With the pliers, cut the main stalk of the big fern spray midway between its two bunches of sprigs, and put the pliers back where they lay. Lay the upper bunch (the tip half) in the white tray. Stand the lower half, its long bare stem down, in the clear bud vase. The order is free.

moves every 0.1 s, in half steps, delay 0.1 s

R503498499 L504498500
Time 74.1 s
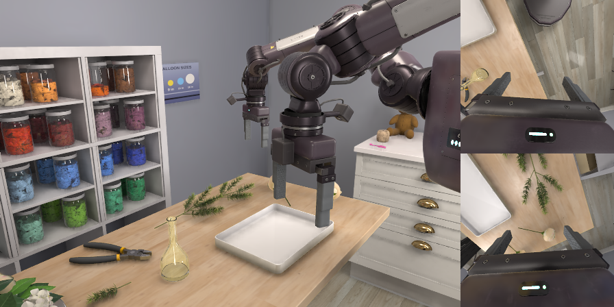C516 R519578557500600500458500591110e586483528 L525564389500600500541500409110e601467363

R503502499 L504502500
R505514498e494518500 L503514499e494520504
R505528498e496534500 L503530499e496536505
R503540499e494546500 L503540499e496544505
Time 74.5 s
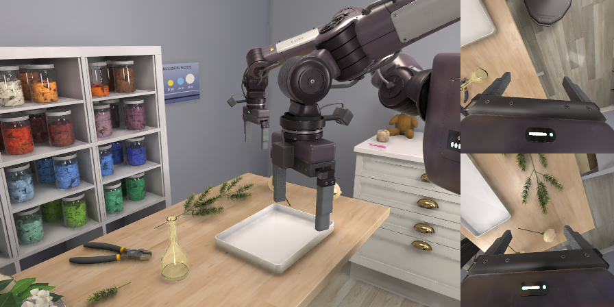C516 R519582557500600500458500591110e586487528 L525567389500600500541500409110e600470363

R503548499e492548503 L503548499e492548503
R503548499e492548503 L503548499e493548502
R503540499e494544500 L505540498e497544503
R504534500e494542500 L505536498e499542504
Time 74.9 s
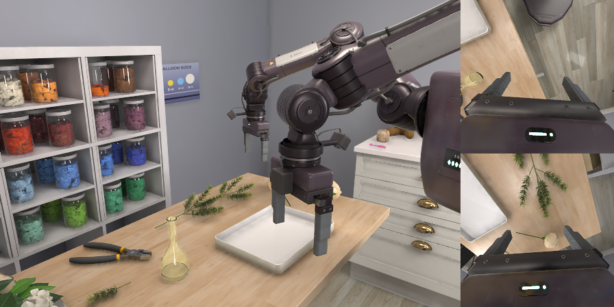C516 R519593557500600500458500591110e586497528 L525578389500600500541500409110e600480363

R505536498e496544500 L505538498e496544505
R503536497e494544500 L503538499e496544505
R503540499e494544500 L503540499e494546504
R503538499e494544500 L503538499e495544502
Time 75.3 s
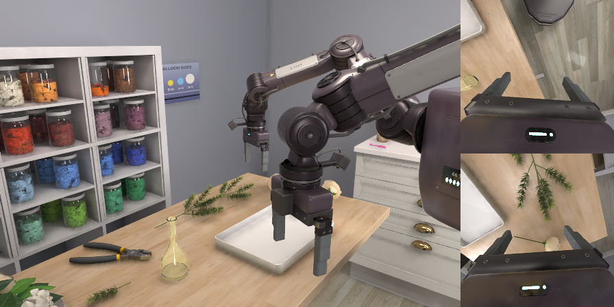C516 R519601557500600500458500591110e586506528 L526587389500600500541500409110e600489363

R504536500e494542500 L503536499e497544503
R504528500e494540498 L503530499e500540504
R504516500e495528496 L504516500e500530504
Le499514504
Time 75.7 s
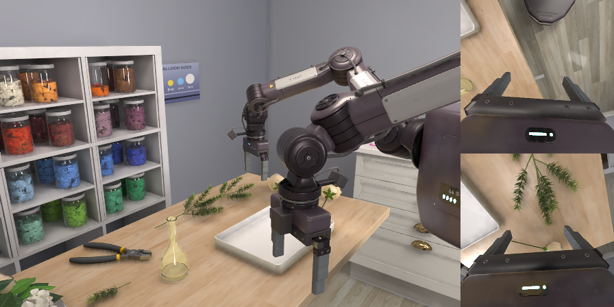C516 R519608557500600500458500591110e586513528 L525593389500600500541500409110e601497363

R503498497
hold
L503502499
hold
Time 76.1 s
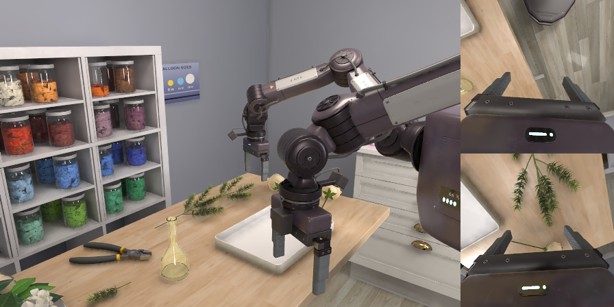C516 R519608557500600500458500591110e586513528 L526593389500600500541500409110e601497363

R497498497499500502460 L502500501502500501460
R486498492497496503460 L500502506507498505460
R471496487492494505460 L495502518515496510460
R454496480486492508500 L491502529524494516500
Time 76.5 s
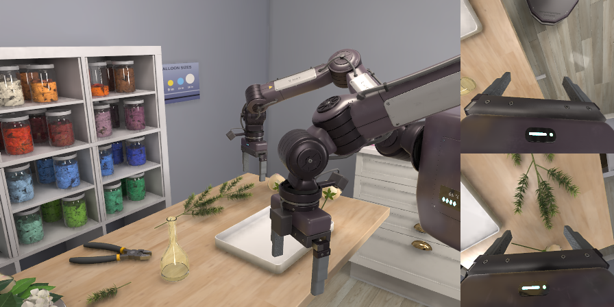C516 R515608555498600496456503590110e584515528 L525594391496600506543507410105e601497359

R444494478486490509500 L487506540531492520460
R442496478485490511460 L480508552539490526460
R445494476485490511460 L477506560546488531460
R445494476485490511460 L477502564549488534460
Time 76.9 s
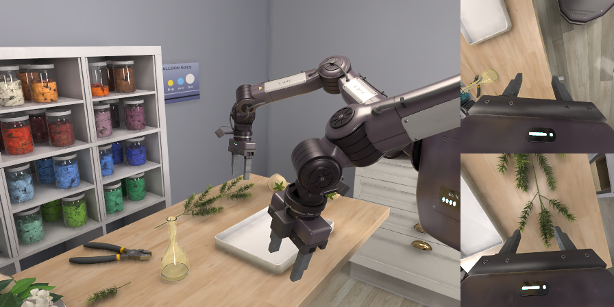C516 R502607551492598484449509586070e576519528 L520595402477592532545539420047e600501343

R445494476485490511460 L477500564551488535473
R445494476485490511460 L475500563551486535500
R450494479486490509471 L476500562552486533500
R463496484489492506500 L477498560552488533500
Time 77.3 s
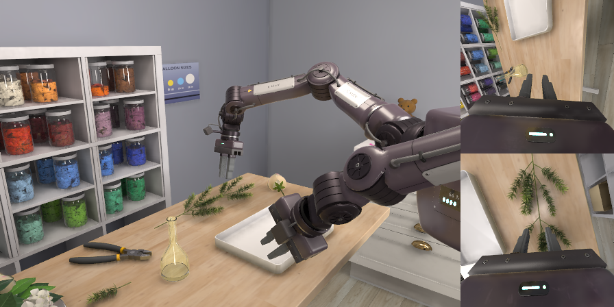C516 R489606546487595472442515580018e567524525 L514596417452565559537576447020e597514329

R478496489493496506500 L477496560551488535500
R493496495 L479496559551486535500e457600490
L483496556551486535500e452614507
R504496500500500500500 L482496553549488534500e452624524
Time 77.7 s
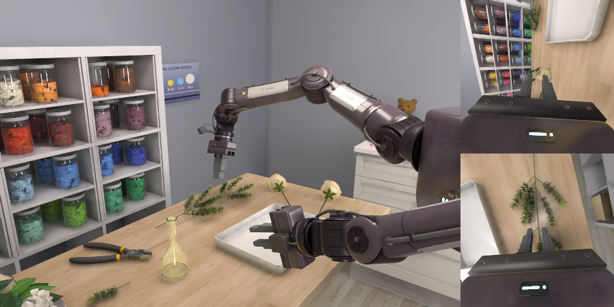C516 R486606545485594469440516578018e565525524 L508595430434524571518597484020e588535326

L483498545544488530500e452598557
L487498538537490527500e455562577
L494496532528494522500e466544577
L498496521520496514500e476530557
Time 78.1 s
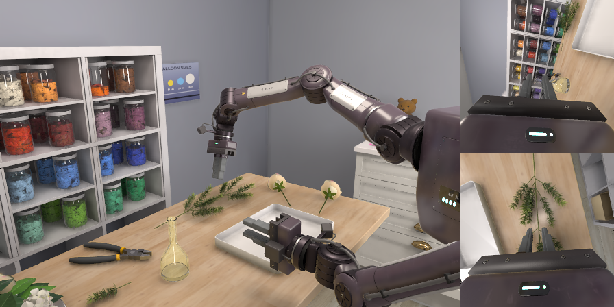C516 R486606545485594469440516578018e565525524 L505595438427491568500599513020e579550339

L501496509512496509500e486520535
R506496496 L504498501505498504500e494512517
hold
L503498499
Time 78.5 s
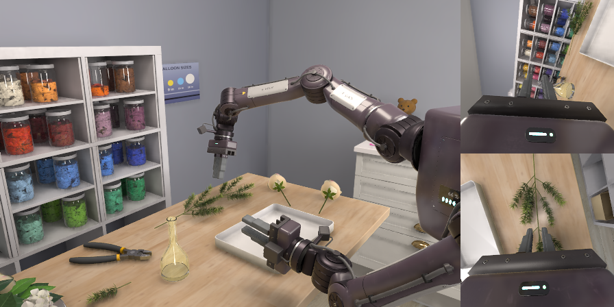C516 R486606545485594469440516578018e565524524 L504594439426485566496598518020e578552343

hold
hold
hold
R508496497 L505496498
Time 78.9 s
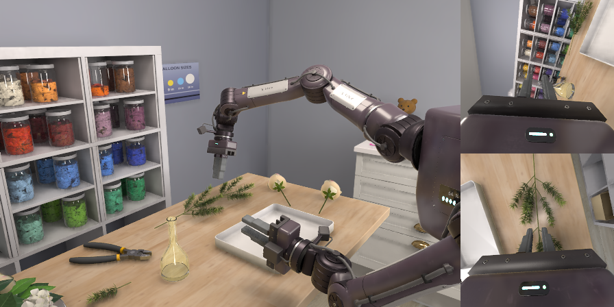C516 R486606545485594469440516578018e565524524 L504594440426485566496598518020e578553344

hold
R508496497
L504498500
hold
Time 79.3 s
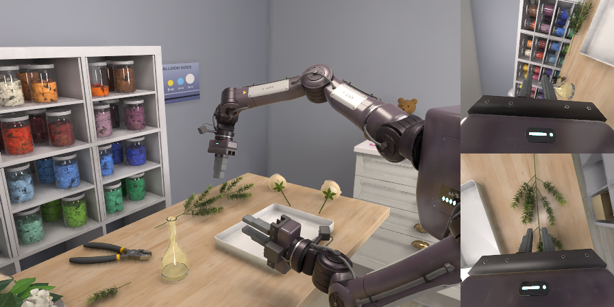C516 R486606545485594469440516578018e565524525 L505594439426485566496598518020e578552343

hold
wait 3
R502510494499500502500
R501528492
R501548487499500504500
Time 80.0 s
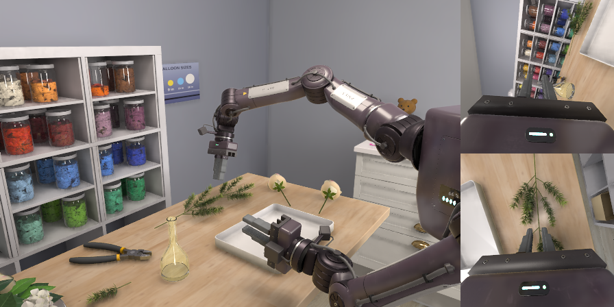C516 R486609544485594469440516578018e565526526 L505594439426485566496598518020e578552343

R498558484500500506500
R497550486
R499536487499500502500
R501530487
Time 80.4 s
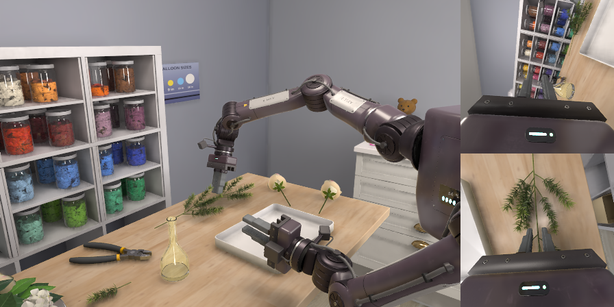C516 R484620541482593468439515578018e566533528 L505594440426485566496598518020e578552343

R502524490
hold
R505500498
R505496498500500500482
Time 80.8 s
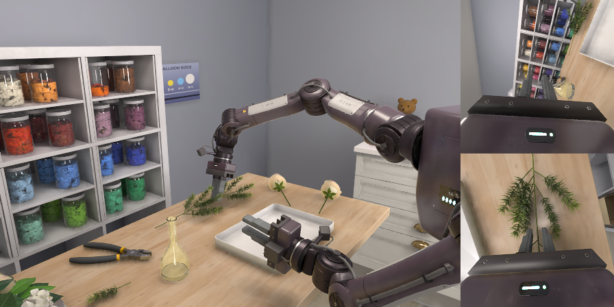C516 R484624540482593468439515578018e565534529 L505594439426485566496598518020e578552343

hold
hold
hold
R507498498
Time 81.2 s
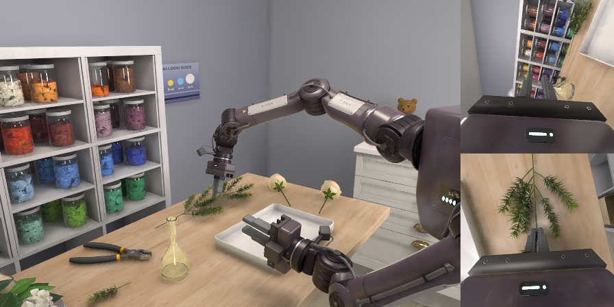C516 R484624540482593468439516578001e565534528 L505594439426485566496598518020e578552343

hold
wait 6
R505494498
R505482498
R508464495
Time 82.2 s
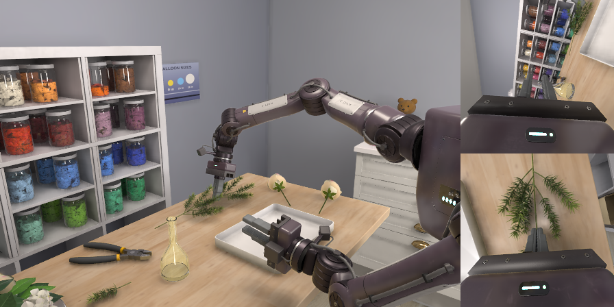C516 R484623540483593468439516578001e565534528 L505594440426485566496598518020e578552343

R517446483499496497500
R528436466496492494500
R545442445492486488500
R559452426489480485500
